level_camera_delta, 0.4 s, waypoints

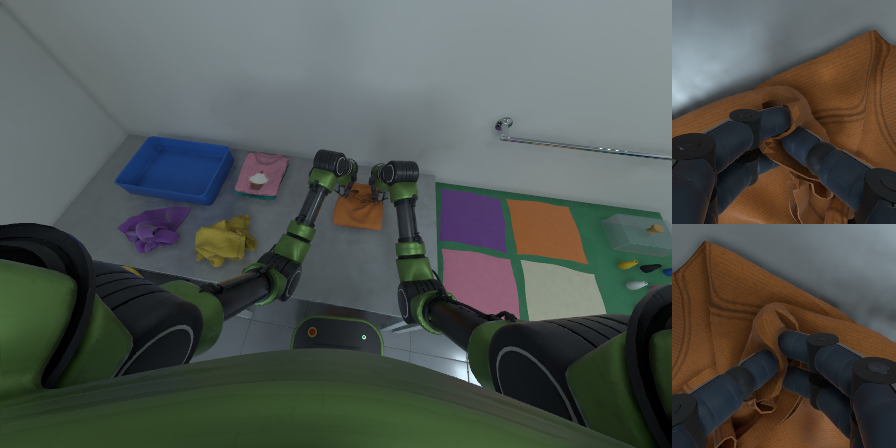R 151 732 506, -2 100 5, 38 5 -92, 0, tips 0 -12 145, 12 5 147, -12 4 146. L 39 731 527, 4 100 3, 68 -5 73, 0, tips 0 8 145, 12 -5 147, -12 -4 146. Base. Head 5 62. Camera 784, 0 88 47, 100 0 0

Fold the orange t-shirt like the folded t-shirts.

R501507505500501500500t500519491i500486493m500487493 L500508505501499500500t500484492i500514493m500513494 B499500500
